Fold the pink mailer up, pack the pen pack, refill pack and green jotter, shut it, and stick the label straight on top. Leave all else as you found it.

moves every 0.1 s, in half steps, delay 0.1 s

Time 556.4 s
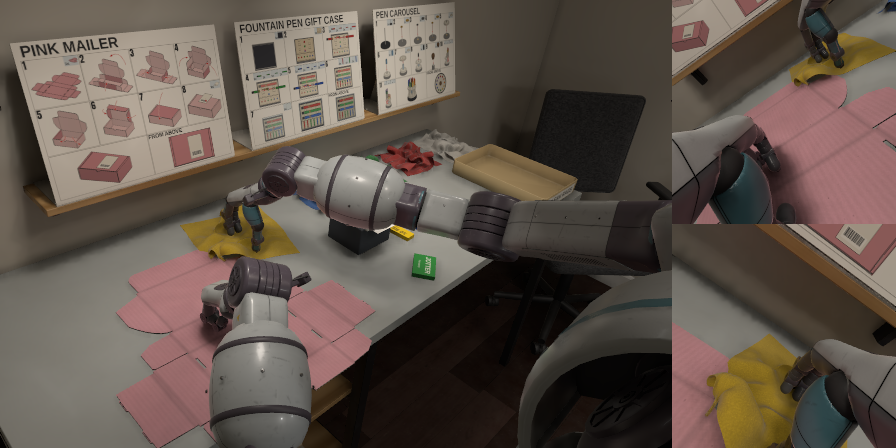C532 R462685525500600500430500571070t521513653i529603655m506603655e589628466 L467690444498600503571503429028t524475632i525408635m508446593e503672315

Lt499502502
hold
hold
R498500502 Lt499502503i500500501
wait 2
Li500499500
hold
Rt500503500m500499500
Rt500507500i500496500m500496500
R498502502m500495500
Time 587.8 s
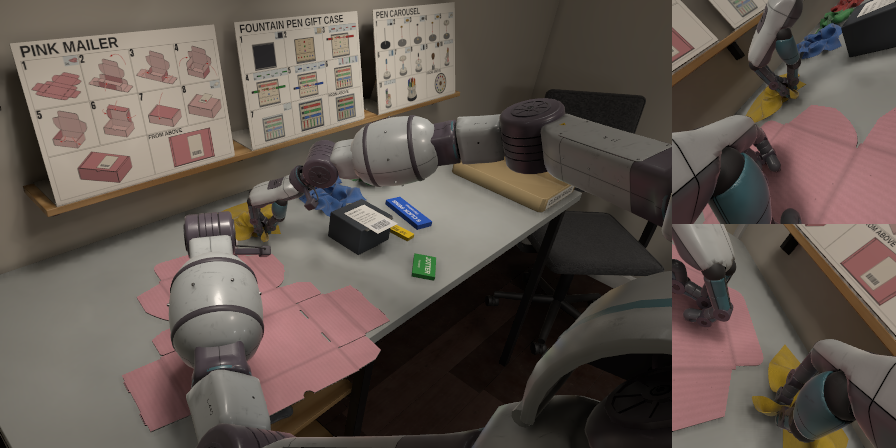C532 R474682532496598522402493516000t521557651i531571656m506556650e603589486 L460690481499600502515502401035t528482633i524408635m508446593e490651345

Rt501468503m499534505
Rt500476500i499519499m501516499
Ri500509499m501508498
Rt499494499
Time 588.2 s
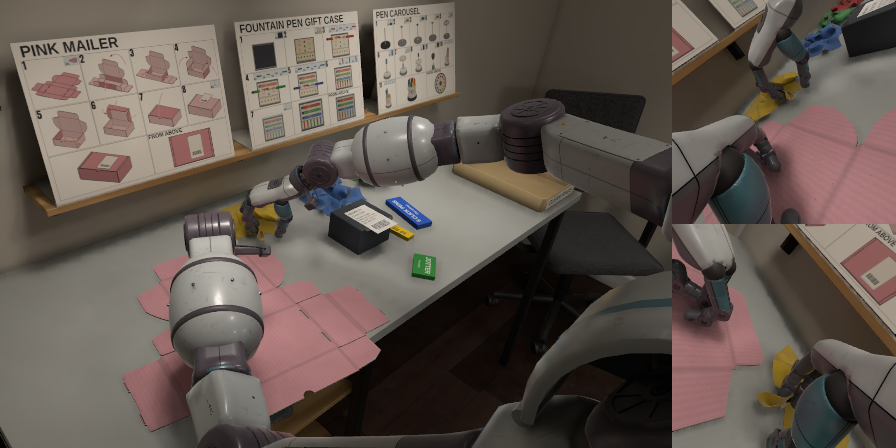C532 R474682532496598522402493516047t522524654i530593655m505591655e603589486 L460690481499600502515502401035t528482633i524408635m508446593e490651345

hold
hold
hold
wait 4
R497492504
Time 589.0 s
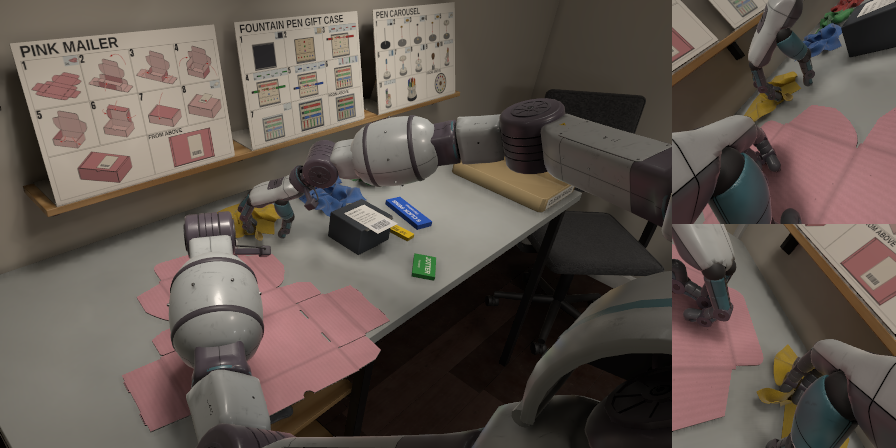C532 R474682532496598521402493516058t521519653i530597654m506597654e603589486 L460690481499600502515502401035t528482633i524408635m508446593e490651345

R497476504e505478505
R497466504
R499466506
R500474520500504502500 Li500500499
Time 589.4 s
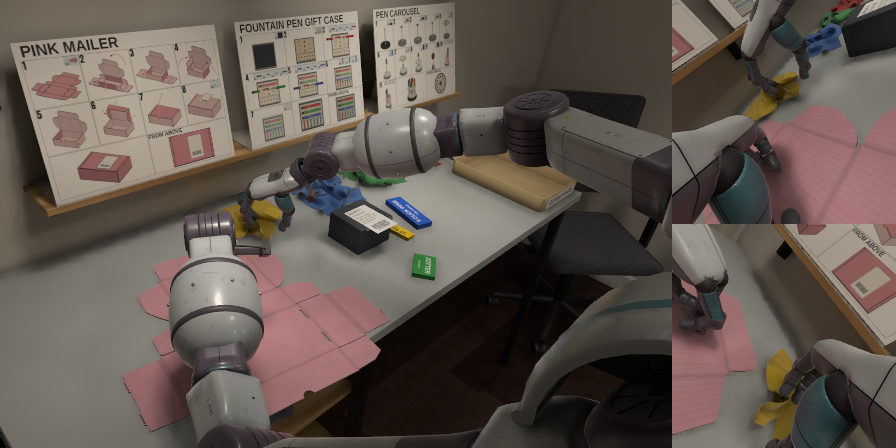C532 R474675532496598522402493516058t521519653i530597654m506597654e604584487 L460690481499600502515502401035t528482633i524408635m508446593e490651345

R499486535497508504500
R501498543495510505500
R500504547497512505500
R502508549497512505500 Li500500501
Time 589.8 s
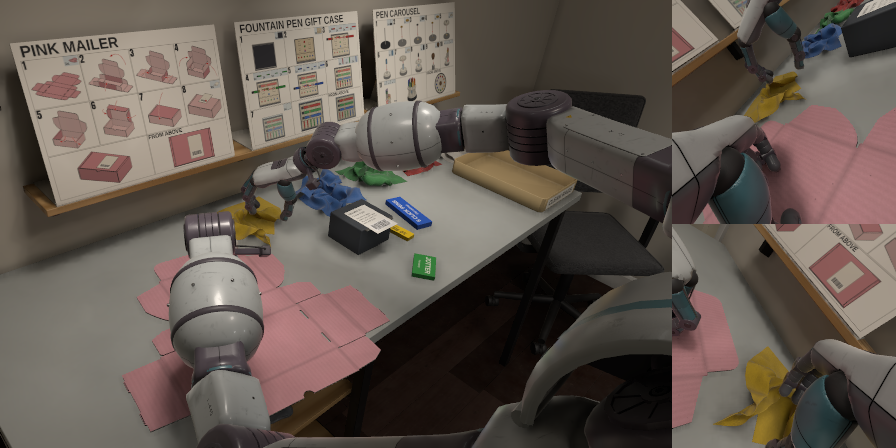C532 R475672540494598520403490523058t521519653i530597654m506597654e604586487 L460690481499600502515502401035t528482633i525408634m508446593e490651345

R500508549497512505500
R501512545497510504500
R498516538498508500500
R496526530497506495500e466512487
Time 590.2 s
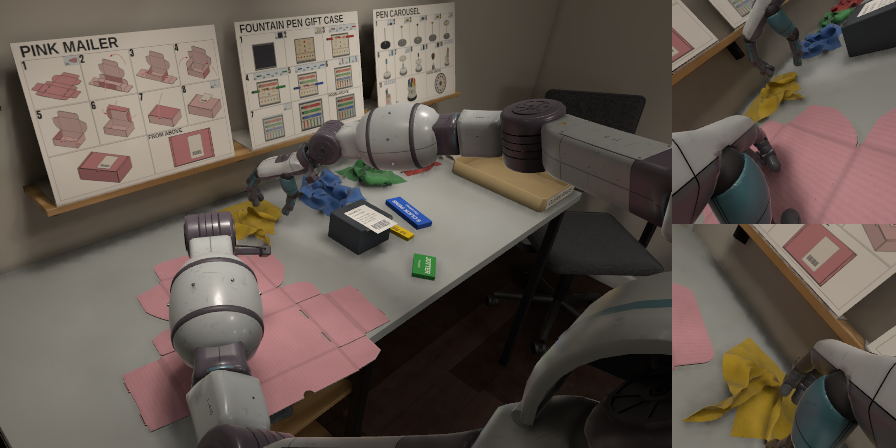C532 R476674548493598518405488530058t521519653i530597654m506597654e602589486 L460690481499600502515502401035t528482633i524408635m508446593e490651345

R492530519496504491500
R491534512497502487500
R492534509497500487500
R494530507
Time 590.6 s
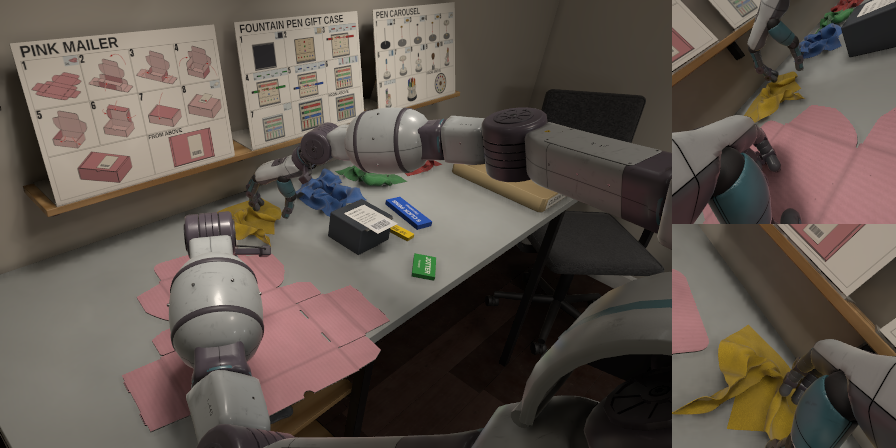C532 R475679552500599514406495532058t521519653i530597654m506597654e594592482 L460690481499600502515502401035t528482633i524408635m508446593e490651345

R495524505
R497520504500500498500
R500522502
R498518502
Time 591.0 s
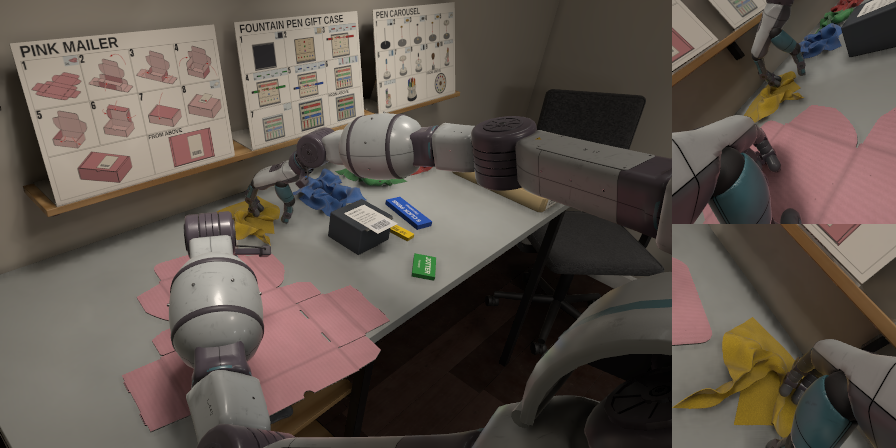C532 R475684552503599514405498532058t521519653i530597654m506597654e589596480 L460690481499600502515502401035t528482633i525408635m508446593e490651345

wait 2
Ri500500501
Rt500504500i500498500m500498500
Rt500506500i500495500m500496500
Ri500495500m500496500
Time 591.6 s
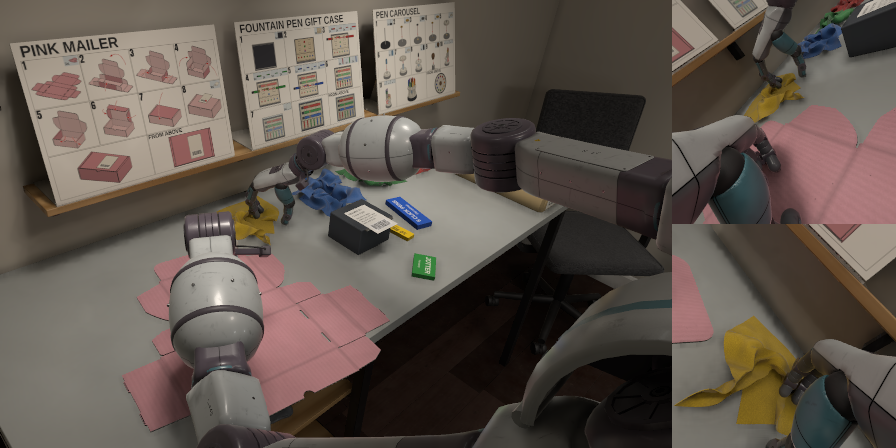C532 R475684552502599514405498532055t521520653i530596654m506596654e589597479 L460690481499600502515502401035t528482633i525408635m508446593e490651345

Rt500504500m500496500
Rt500503500i500495500m500496500
Rt500503500i500495500m500496500
Rt500503500i500495500m500496500
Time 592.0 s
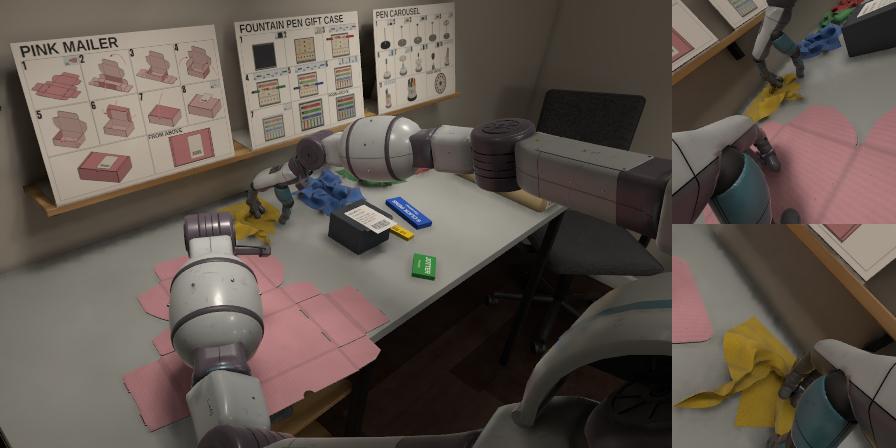C532 R475684552502599514405498532045t522525653i530592655m506591654e589597479 L460690481499600502515502401035t528482633i525408635m508446593e490651345

Rt500503500i500495500m500496500
Rt500503500i500495500m500496500
Rt500503500i500495500m500496500
Rt500503500i500494500m500496500
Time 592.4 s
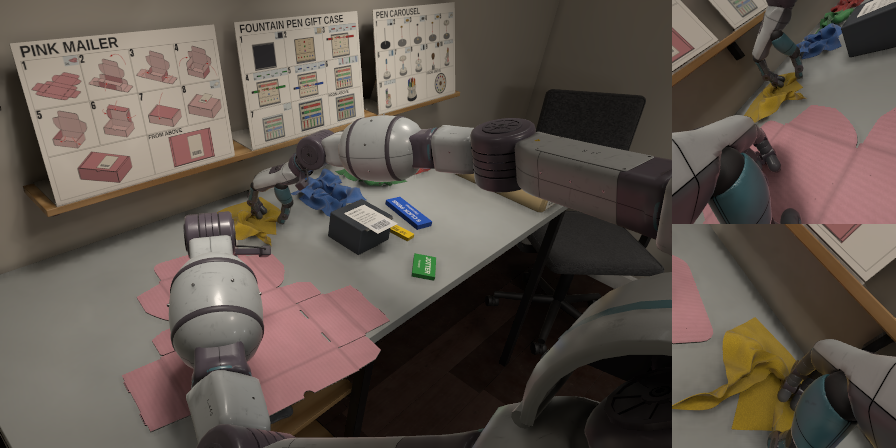C532 R475684552502599514405497532037t522529653i530587655m506586654e589597479 L460690481499600502515502401035t528482633i525408635m508446593e490651345

Rt500503500i500494499m500496500
Rt500504500i500494499m500496500
Ri500494500m500496500
Rt499504500i500496500m500496500
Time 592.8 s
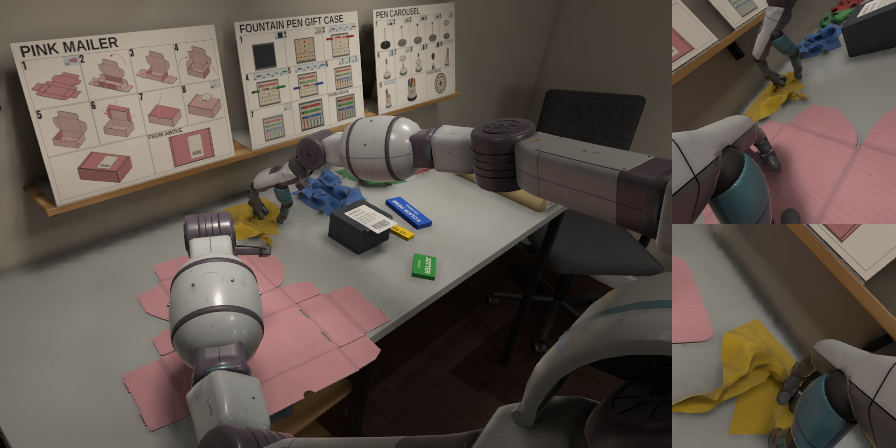C532 R475684552502599514405498532029t522532653i529582654m506581654e589597479 L460690481499600502515502401035t528482633i525408635m508446593e490651345

Rt499504500i500495500m500496500
Rt500504500i500494500m500496500
Rt500505500m500496500
Rt500505500i500493499m500496500
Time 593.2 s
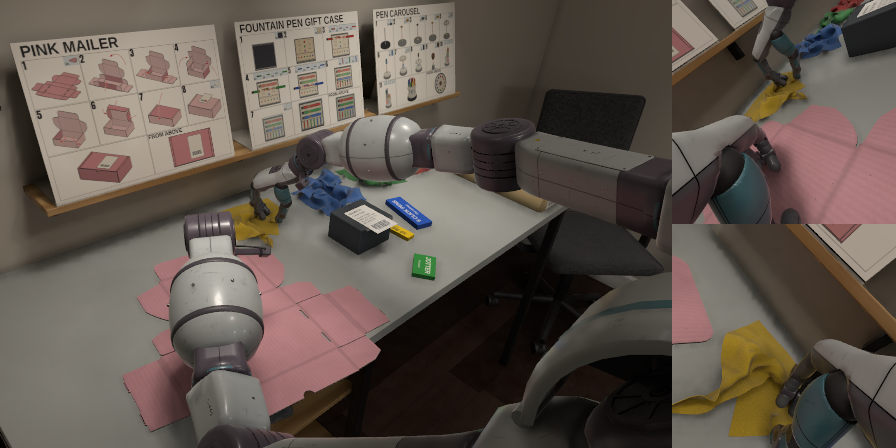C532 R475684552502599514405498532020t521536653i529578655m506576654e589597479 L460690481499600502515502401035t528482633i525408635m508446593e490651345

Rt500505500i500493499m500496500
Rt500505500i500493499m500496500
Rt501506500i500499500m500495500
Rt501507499m500495500
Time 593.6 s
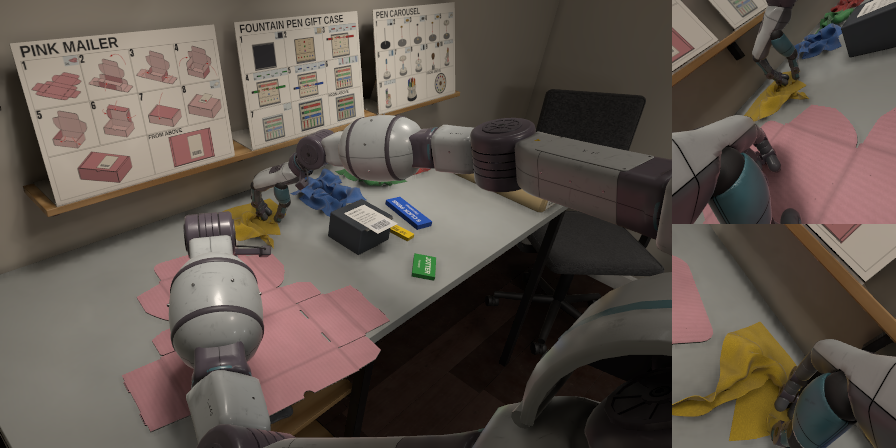C532 R475684552502599514405498532012t521540654i529573655m506571654e589597479 L460690481499600502515502401035t528482633i525408635m508446593e490651345

Rt501508499m500495500
Rt501507499m500495500
Rt500506500m500495500
Rt500505500m500495500
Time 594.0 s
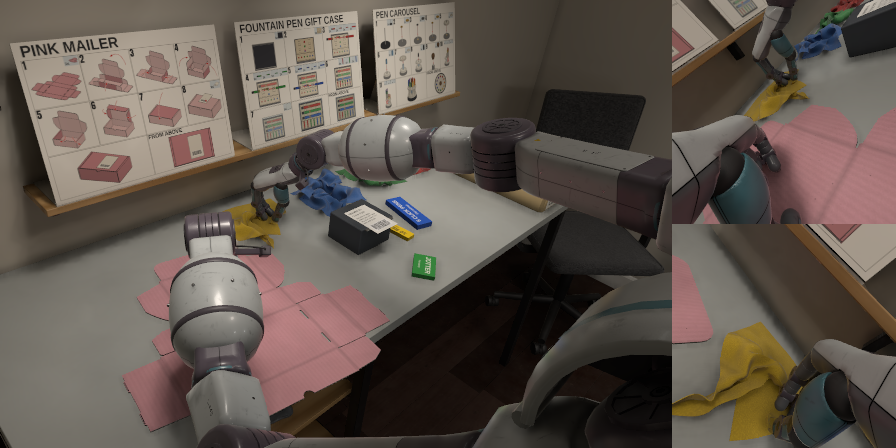C532 R475684552502599514405498532003t521546653i529574655m506565655e589597479 L460690481499600502514502401035t528482633i525408635m508446593e490651345

Rt500506500
Rt501507499
Rt501507499i500498499
Rt502512496i500492498m500496498
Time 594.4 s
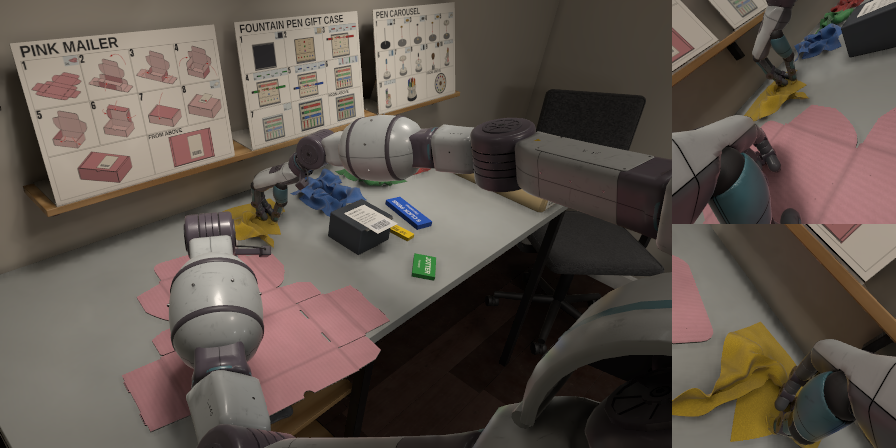C532 R475684552502599514405498532000t521550654i529574655m506561655e589597479 L460690481499600502514502401035t528482633i525408635m508446593e490651345

Rt503521492i500485495m500493496
Rt504529486i500480492m501489494
Rt503525488
hold
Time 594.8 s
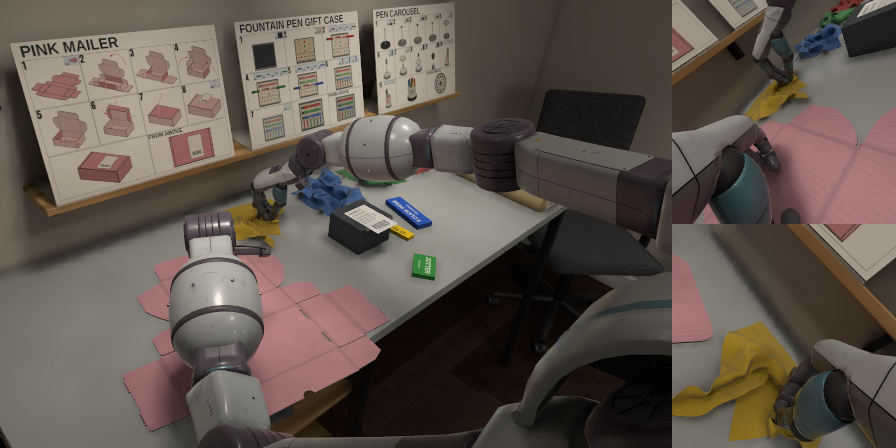C532 R475684552503599514405498532000t522558651i531568653m506558653e589597479 L460690481499600502515502401035t528482633i525408635m508446593e490651345

hold
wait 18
R501496504503500505500
R505484505508500510500
R511476508510502512500
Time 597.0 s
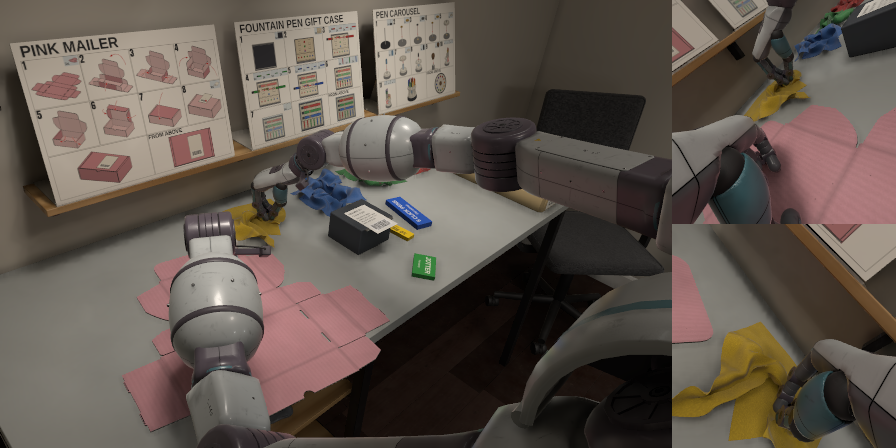C532 R475684552501599515405496532000t522558651i531569654m506557653e590596480 L460690481499600502515502401035t528482633i525408635m508446593e490651345

R512478511509500514500i498484493
R519486518508500512500e545482520
R525498526506500509500e538490514
R528504530507500508500m500498496
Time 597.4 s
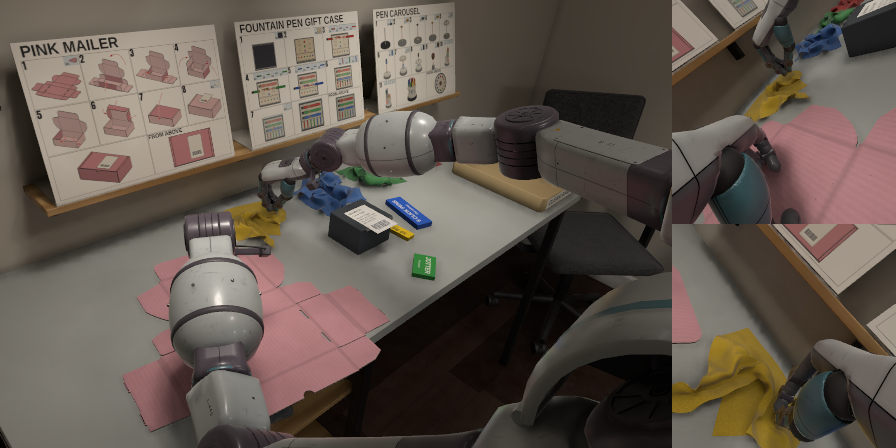C532 R479678556491597523407484532000t522558651i530569654m506557653e603591486 L460690481499600502515502401035t528482633i525408635m508446593e490651345

R530504531507500508500
R530506531507502506500m500497497
R528506530505502505500t502515493i500487495m500498499
R525510528505500505500t501508496i500492497m500501500
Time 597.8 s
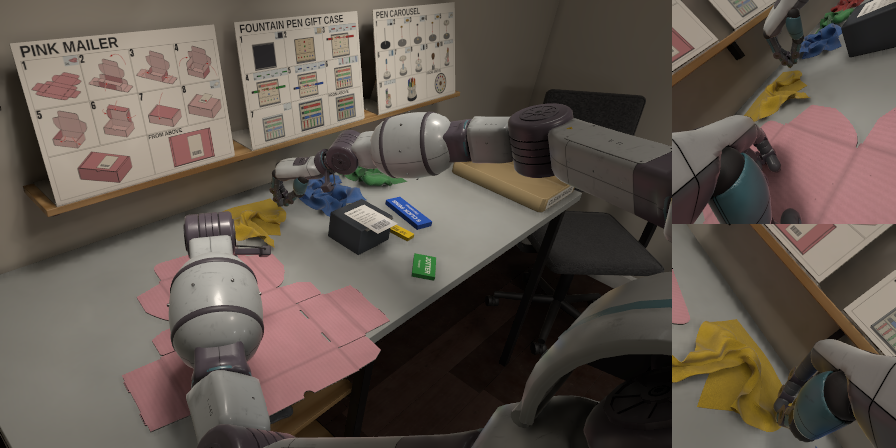C532 R485678562487595528408478532000t522559651i530570654m506559652e609591487 L460690481499600502515502401035t528482633i525408635m508446593e490651345

R523518525505500505500t500500499i500498499m500503501
R516526520t499494501i500501501m499505503
R507528516i500501501
R500522508m499504502
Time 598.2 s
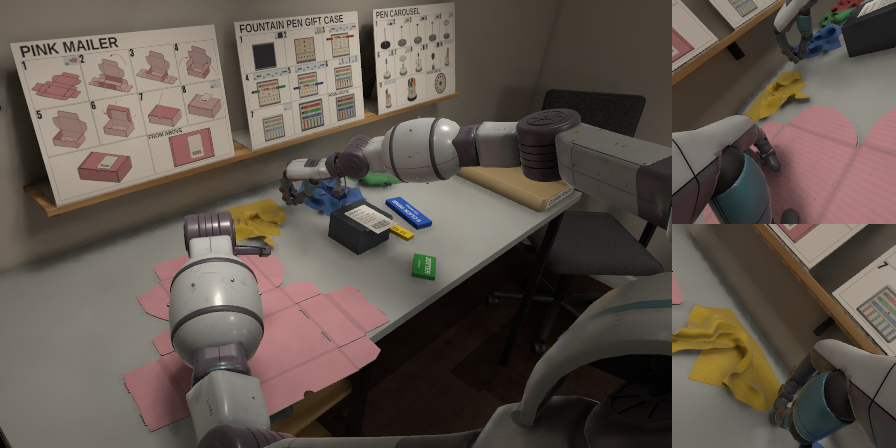C532 R490680567484594531409474531000t522557651i531571654m506560652e613594488 L460690481499600502515502401035t528482633i525408635m508446593e490651345

hold
Rt501509496i499493497m501497498
Rt502520491i499486494m501493496
R498502502t503523490i499485493m501492496
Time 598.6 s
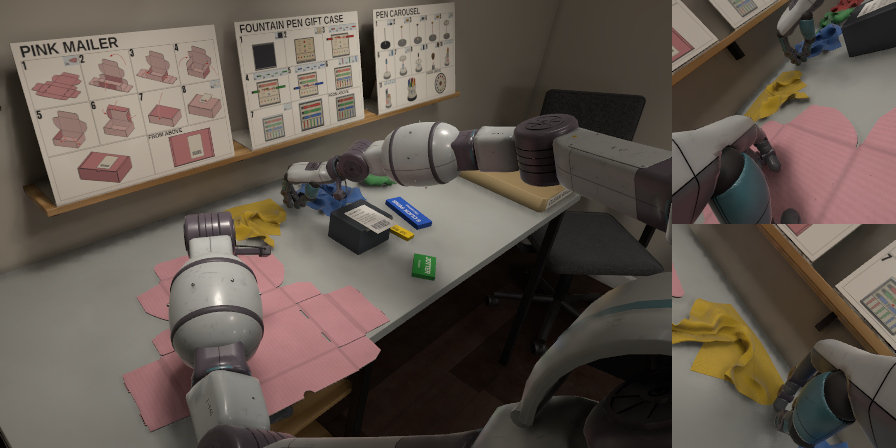C532 R490682567484594531409474531000t521556650i531569654m505563654e612595487 L460690481499600502515502401035t528482633i525408635m508446593e490651345

R493492494t501507496i500496497m500503499e501480504
R490478490t500479502i500516501m498522503
R488470487t499462503i500522502m499528503
R489472485t499461503i500527502m501527501
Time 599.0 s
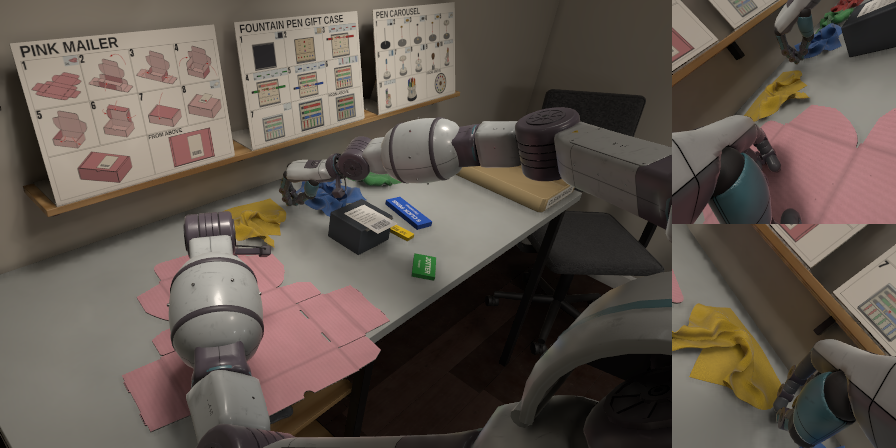C532 R489679566484594531409474531000t521556649i531572653m504568654e613592488 L460690481499600502515502401035t528482633i525408635m508446593e490651345

R483478482496506499500m502517499
R475482481494512501500t500491500i499508500
R468492477493518505500
R464500476491522506500
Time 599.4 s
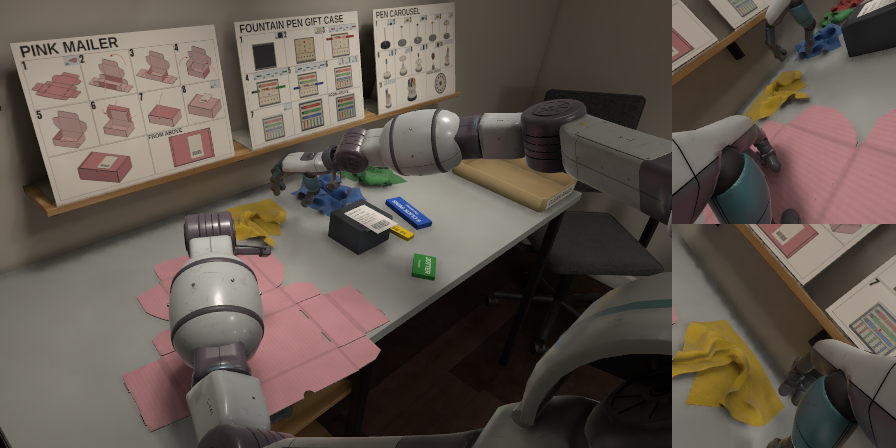C532 R486673562485594530410474536059t520518652i531598655m505596655e614589489 L460690481499600502515502401035t528482633i525408635m508446593e490651345

R462506476491526506500
R460504475491526506500t501501501e475518491
R462506476491526506500i500499500
R462504476491528506500
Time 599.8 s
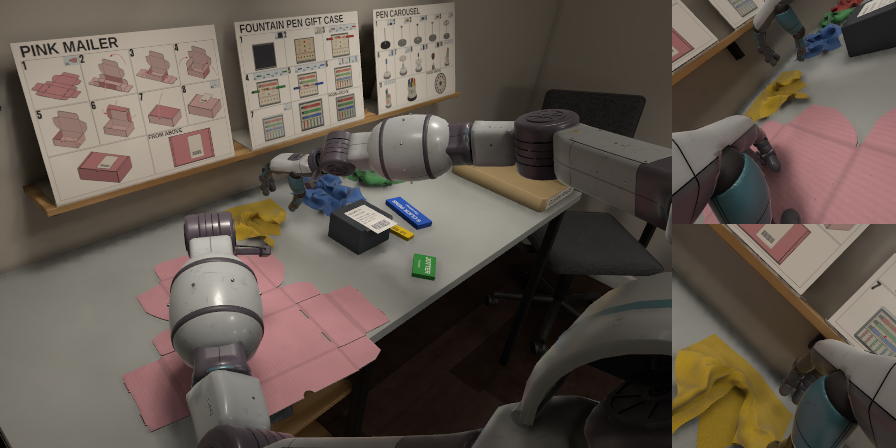C532 R478672555485596525422473556060t521518653i530598655m505597655e609594487 L460690481499600502515502401035t528482633i525408635m508446593e490651345

R463510474489528506500
R462508478489526504500
R465514482488520500500
R471524490486516497500 Li500500499
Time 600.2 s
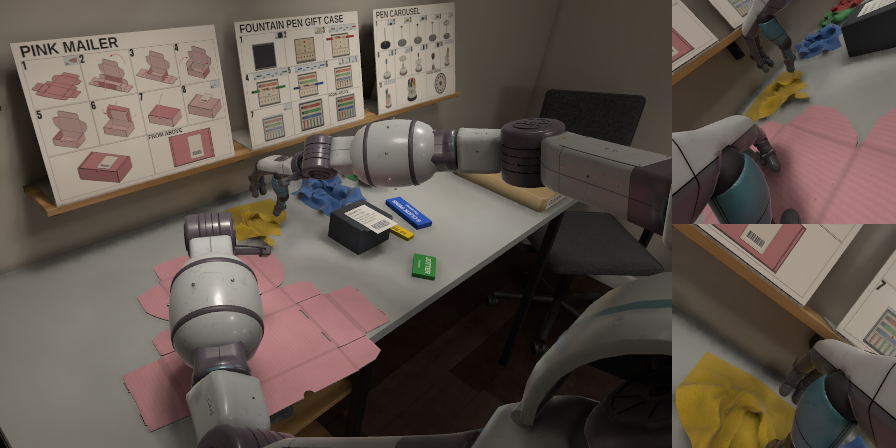C532 R472672550485597520434475571059t521518653i530598655m505597655e603597485 L460690481499600502515502401035t528482633i525408635m508446593e490651345

R480528500487510493500
R484532507488502491500
R488532510488500489500
R490532510488500489500 Li500500501
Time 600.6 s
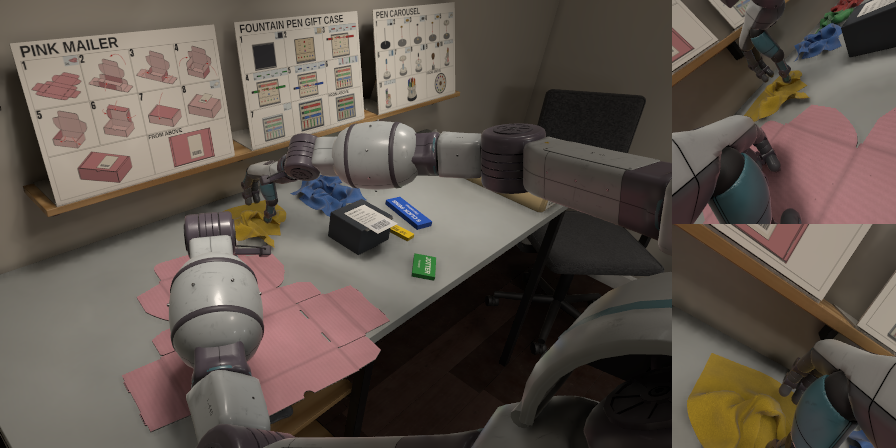C532 R467678549492599510439487578059t521518653i530598655m505597655e590599479 L460690481499600502515502401035t528482633i525408634m508446593e490651345

R492526507491500492500
R495522505495500495500
R497522504
R497522504498500498500
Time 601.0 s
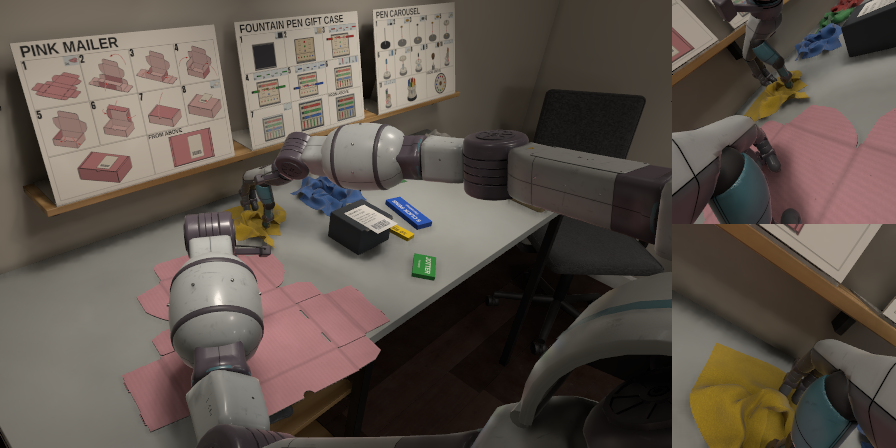C532 R466683549497600504438495578059t521518653i530598655m505597655e584601475 L460690481499600502515502401035t528482633i525408635m508446593e490651345

R499516504
R498512502
hold
hold
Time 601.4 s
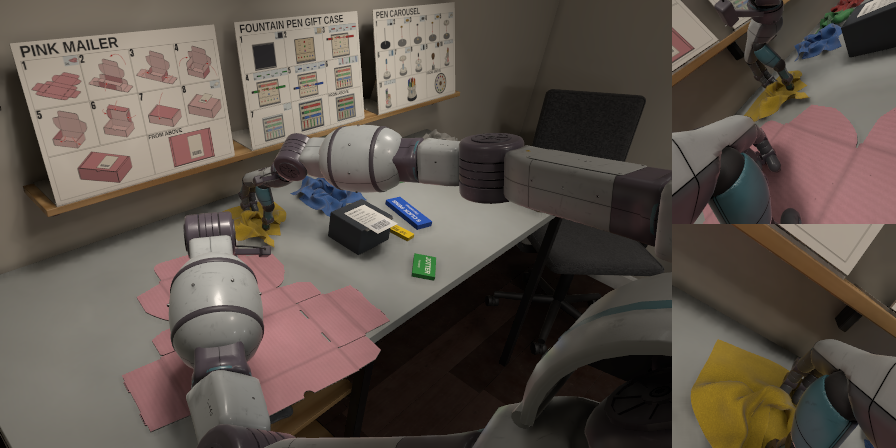C532 R467684549498600503438496579058t521519653i530598655m505597655e583602475 L460690481499600502515502401035t528482633i525408635m508446593e490651345

Rt500503500i500496500m500496500
R497512504500500500500t500505500i500494500m500495500
Ri500494500m500495500
Rt500505500i500493500m500495500
Rt500505500i500493500m500495500
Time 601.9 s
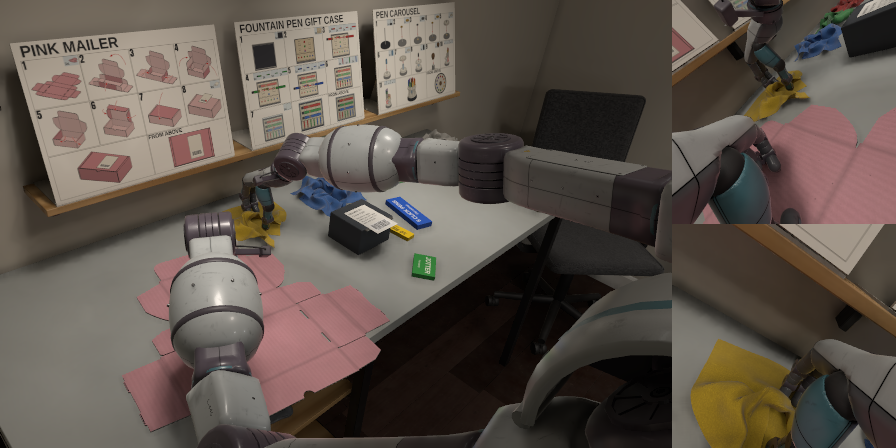C532 R467684549498600502438497579050t521521653i530591655m505592655e582602475 L460690481499600502515502401035t528482633i525408635m508446593e490651345

Ri500493500m500495500
Rt500505500i500493500m500495500
Rt500505500i500493500m500495500
Rt501506500i500493500m500495500
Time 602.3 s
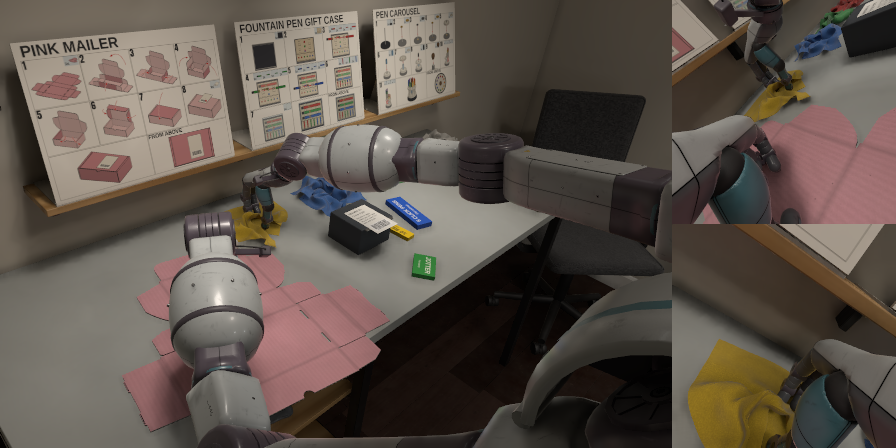C532 R467684549498600502438497579038t521525654i530581655m506585655e582602475 L460690481499600502514502401035t528482633i525408635m508446593e490651345

Rt501506500i500493500m500495500
Rt501507500i500493500m500495500
Rt500507500i500492500m500495500
Rt500507499i500492499m500495500
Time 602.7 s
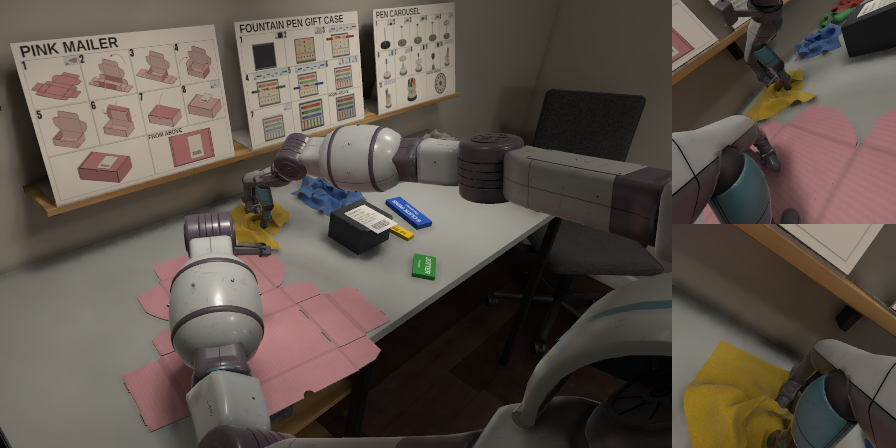C532 R467684549498600502438497579027t521529654i530574655m506579655e582602475 L460690481499600502514502401035t528482633i525408635m508446593e490651345

Rt500507499i500492499m500495500
Rt500507500i500493500m500495500
Ri500494500m500495500
Rt500505500i500494499m500494500
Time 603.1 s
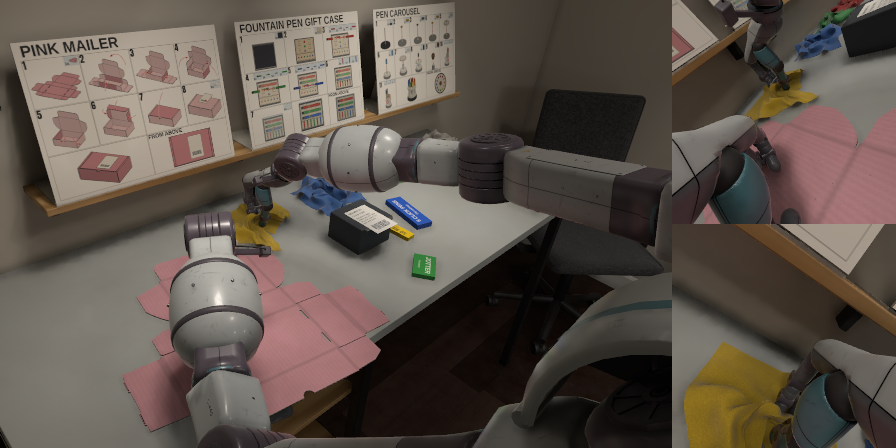C532 R467684549498600503438497579013t521536653i530566656m506573655e582602475 L460690481499600502514502401035t528482633i525408635m508446593e490651345

Rt501507500m500494500
Rt501508499m500494499
Rt501508499m500494499
Rt500507500m500494500
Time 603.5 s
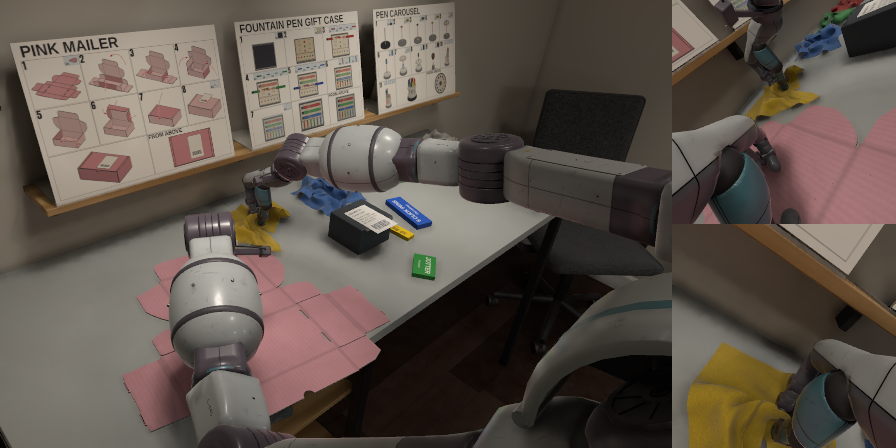C532 R467684549498600503438496579002t521542654i530562655m505566655e582602475 L460690481499600502515502401035t528482633i525408635m508446593e490651345

Rt500502500
Rt501513496i499492497m501496498
Rt503525491i498484493m501492495
R498512502t504534487i498479491m501489494
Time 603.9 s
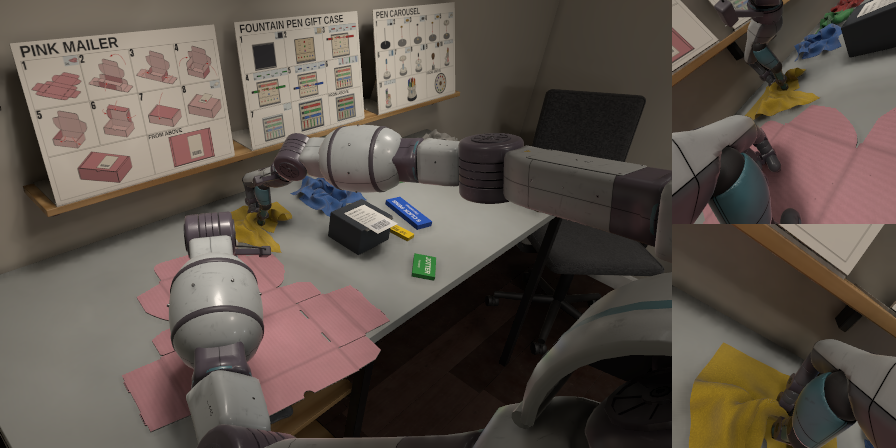C532 R467684549498600503438496579000t521543654i530562655m506564655e582602475 L460690481499600502515502401035t528482633i525408635m508446593e490651345

Re498494500
Rm501490495
hold
hold
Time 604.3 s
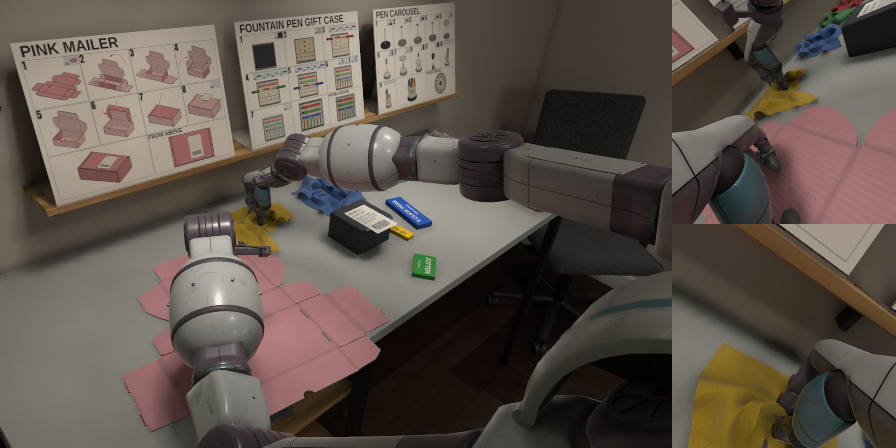C532 R467684549497600503438496579000t521543654i530561654m505563655e582601475 L460690481499600502515502401035t528482633i525408635m508446593e490651345

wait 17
R502498502507500504500
R506486499512500509500
R508478500514500513500
R508476500516500513500
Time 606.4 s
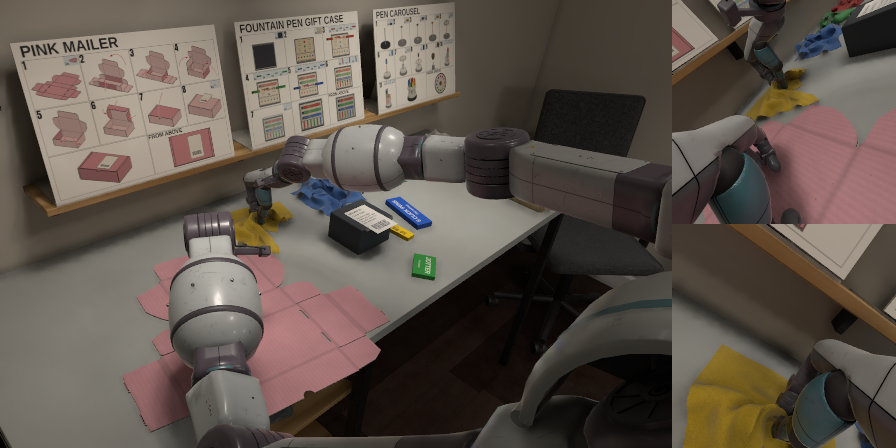C532 R467683549495600508439490578000t521543654i530561654m505563655e587600478 L460690481499600502515502401035t528482633i525408635m508446593e490651345

R510476502516500513500
R513478507514500513500
R521488517511500508500
R527498526507500506500
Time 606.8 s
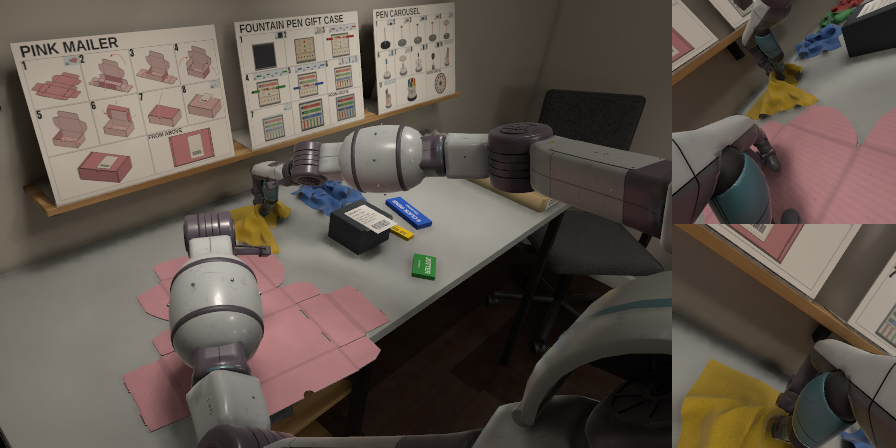C532 R470676550484597520441475576000t521543654i530561654m505562655e599598483 L460690481499600502515502401035t528482633i525408635m508446593e490651345

R528504532505498505500e531498510
R530506535
R530506535502500502500
R530508533504500503500
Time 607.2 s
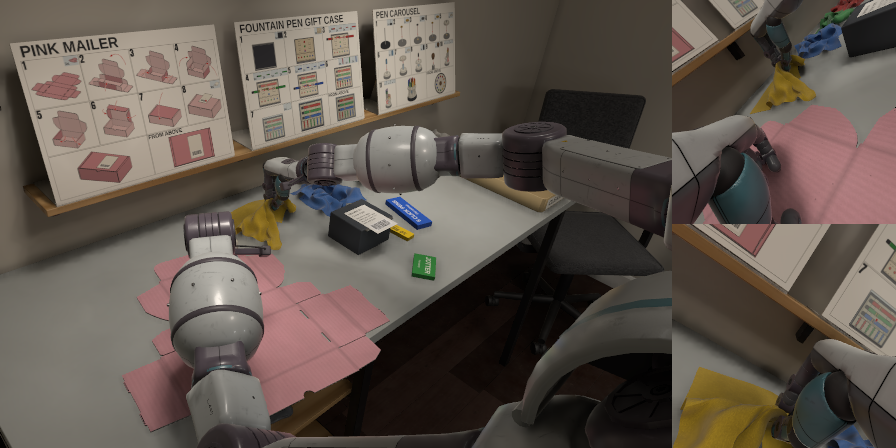C532 R476674556481595524441469575000t521543654i530561654m505562655e606598485 L460690481499600502515502401035t528482633i525408635m508446593e490651345

R526510532
R524514532500500500500
R517522524495502497500
R509530516493500494500
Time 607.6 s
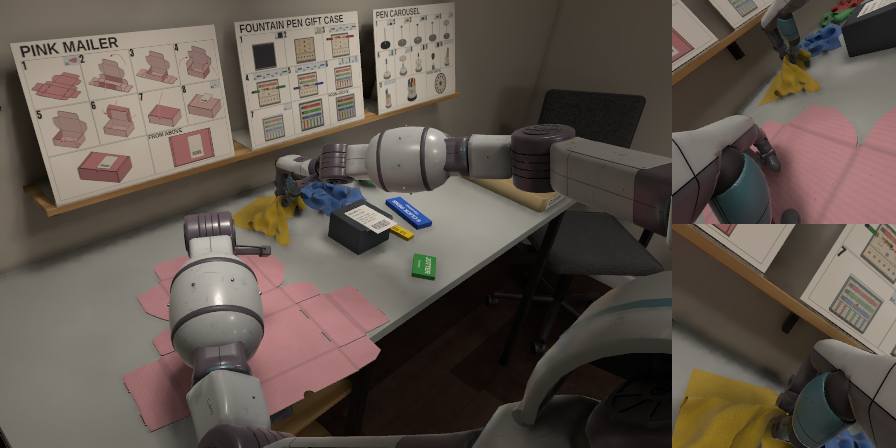C532 R482675563480594526442467574000t521543654i530561654m505562655e611599486 L460690481499600502515502401035t528482633i525408635m508446593e490651345

R501532513491500492500
R502532511491500492500e474494497
R500520508
hold
